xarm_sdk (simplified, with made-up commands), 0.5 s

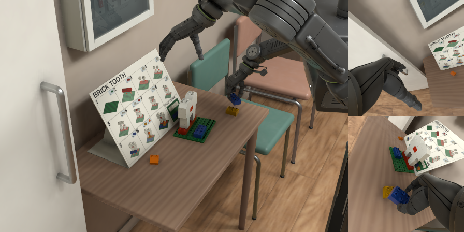R 293 -518 61, -1 -1 -100, 89 46 -2, 17, tips 13 18 104, 13 59 105, 6 37 56, -8 34 50, -18 34 46. L 471 52 518, 0 0 -100, -100 0 0, 81, tips 13 10 103, 18 -89 104, 3 -90 105, -11 -90 102, -24 -88 86. Base. Camera 387 1161 1058, 8 -83 -55, -100 -10 0
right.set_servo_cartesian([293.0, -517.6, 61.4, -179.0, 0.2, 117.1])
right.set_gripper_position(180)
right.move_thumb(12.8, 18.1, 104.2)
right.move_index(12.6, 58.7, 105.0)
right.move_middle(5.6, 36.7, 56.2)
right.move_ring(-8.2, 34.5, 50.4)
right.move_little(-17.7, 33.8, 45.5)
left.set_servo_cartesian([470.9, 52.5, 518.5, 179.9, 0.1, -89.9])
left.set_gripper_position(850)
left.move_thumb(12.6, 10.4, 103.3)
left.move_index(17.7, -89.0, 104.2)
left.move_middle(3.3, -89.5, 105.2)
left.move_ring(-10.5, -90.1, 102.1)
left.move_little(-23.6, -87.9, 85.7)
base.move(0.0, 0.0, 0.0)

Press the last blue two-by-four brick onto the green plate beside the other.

right.set_servo_cartesian([376.6, -423.5, 74.5, -179.8, -0.3, 100.3])
right.set_gripper_position(24)
right.move_thumb(12.9, 23.1, 103.4)
right.move_index(13.0, 54.3, 104.6)
right.move_middle(5.6, 36.7, 56.1)
right.move_ring(-8.3, 34.7, 50.3)
right.move_little(-17.3, 33.9, 45.5)
left.set_servo_cartesian([472.1, 52.4, 518.0, 179.9, 0.1, -89.9])
base.move(0.2, -0.1, 0.0)
